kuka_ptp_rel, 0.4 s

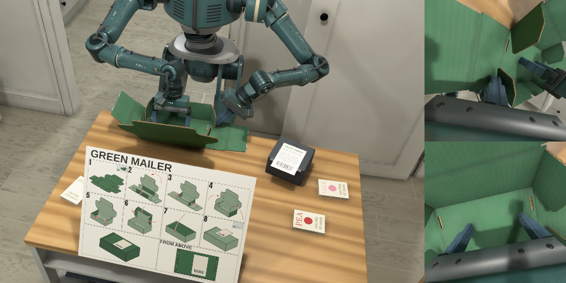R joints 68 15 -79 93 55 -91 70, 480 -4 897, 25 1 -97, 6 -100 0, 99. L joints 26 50 -33 116 77 -72 48, 417 150 910, 17 -59 -79, 4 -80 60, 0. Torso joints 414. Base. Camera 1521 287 1895, -71 -10 -70, -19 98 5

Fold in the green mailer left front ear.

R: GRIP(100.4)
L: PTP_REL {A1 9.22, A2 -9.19, A3 -7.85, A4 -2.11, A5 -7.45, A6 -9.20, A7 8.09}
